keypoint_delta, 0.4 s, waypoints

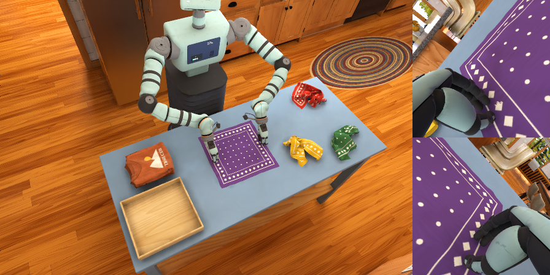R 73 1245 731, 2 100 -3, 37 -4 -93, 24, tips 13 22 104, 18 58 105, 3 59 105. L 334 1247 838, 1 100 -3, -37 3 93, 11, tips 13 -31 103, 18 -53 104, 3 -55 104. Base. Camera 2098, 2 82 57, 100 -3 0

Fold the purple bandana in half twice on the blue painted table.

R500503500501500497497500505t500505500i500496500m500498500 L500503500498501506503501493t500507502i500498501m500500501 B500500500
